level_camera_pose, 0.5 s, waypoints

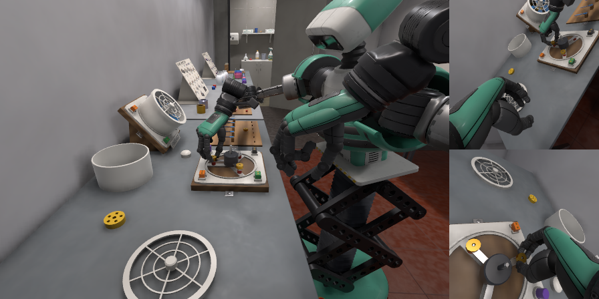R -40 330 640, 1 100 -1, -76 0 -65, 12, tips 15 34 123, 24 63 125, 5 60 124, -10 41 57, -22 41 52. L 125 188 315, 0 100 1, 87 0 -49, 24, tips 15 -27 124, 24 -67 125, 6 -66 125, -10 -41 66, -21 -39 60. Camera 1237, -1 43 90, 100 1 0
R490583410501600499424500435012t500500500i500500500m500500500r500500500l500500500 L531547329500600501587500451024t500500500i500500500m500500500r500500500l500500500

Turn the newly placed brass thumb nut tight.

R489582410500600499409499459000t500508497i499496499m500497499r499502499l500501499 Lt500501500
